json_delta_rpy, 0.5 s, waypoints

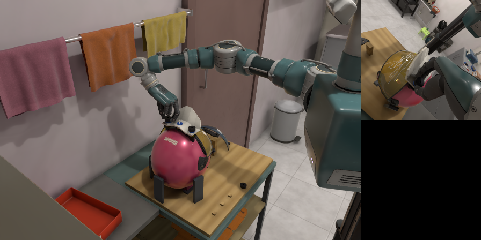R 546 -325 1084, 1 1 -100, -98 22 -1, 20, tips 14 30 124, 24 64 125, 7 67 126, -10 42 58, -22 41 53. Base. Camera 308 642 1639, 17 -85 -50, -98 -19 0

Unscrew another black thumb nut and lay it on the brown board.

{"arm": {"position": {"x": 1.3, "y": 0.3, "z": 4.0}, "rotation": {"roll": 0.1, "pitch": 0.2, "yaw": -2.4}, "grip": 0.26, "thumb": {"thumb_x": 0.1, "thumb_y": -3.1, "thumb_z": -0.1}, "index": {"index_x": 0.4, "index_y": 2.9, "index_z": 0.0}, "middle": {"middle_x": 0.2, "middle_y": 2.4, "middle_z": 0.3}, "ring": {"ring_x": 0.0, "ring_y": 0.0, "ring_z": -1.4}, "little": {"little_x": -0.3, "little_y": 0.3, "little_z": -1.4}}, "base": {"forward": 0.0, "left": -0.1, "turn_left": 0.0}}
